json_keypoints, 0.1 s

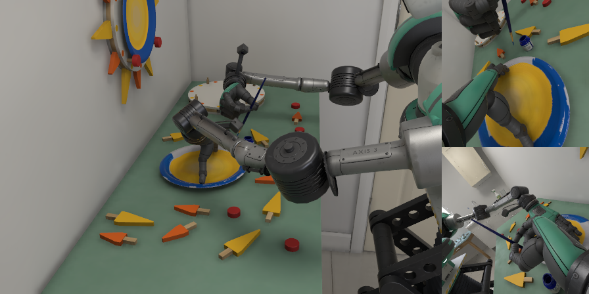R 474 -211 136, -73 63 -26, 62 77 10, 0, tips 18 38 106, 19 53 108, 7 45 62, -10 43 56, -22 42 51. L 577 -134 2, 0 -1 -100, -4 100 -1, 96, tips 15 36 106, 21 -130 107, 4 -131 107, -13 -131 105, -31 -125 83. Base. Camera 331 878 603, 18 -87 -46, -98 -19 -3
{"right": {"points": [562.3, -286.0, 166.6, 468.0, -218.4, 134.5, 480.5, -202.9, 136.6], "thumb": [17.5, 38.2, 106.2], "index": [19.0, 53.5, 107.9], "middle": [6.7, 45.2, 62.4], "ring": [-9.8, 42.9, 56.2], "little": [-22.2, 41.5, 50.9]}, "left": {"points": [576.6, -132.7, 121.8, 574.5, -75.8, 1.3, 579.2, -191.7, 2.4], "thumb": [14.9, 36.4, 105.7], "index": [21.0, -129.7, 107.0], "middle": [3.9, -130.5, 107.4], "ring": [-12.6, -131.1, 104.7], "little": [-30.9, -125.1, 83.2]}, "base": [0.0, 0.0, 0.000]}

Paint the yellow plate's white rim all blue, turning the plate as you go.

{"right": {"points": [564.4, -266.5, 167.5, 467.7, -212.6, 120.2, 478.3, -195.7, 121.9], "thumb": [19.8, 59.1, 94.8], "index": [25.9, 29.5, 80.0], "ring": [-9.9, 43.0, 56.0], "little": [-21.9, 41.5, 50.9]}, "left": {"points": [576.3, -132.9, 117.1, 574.2, -74.9, -2.9, 577.8, -190.9, -2.9], "thumb": [12.8, 36.8, 105.2], "index": [21.0, -129.4, 107.0], "middle": [5.7, -130.3, 108.3], "ring": [-12.6, -130.8, 105.0], "little": [-31.1, -125.4, 83.0]}}
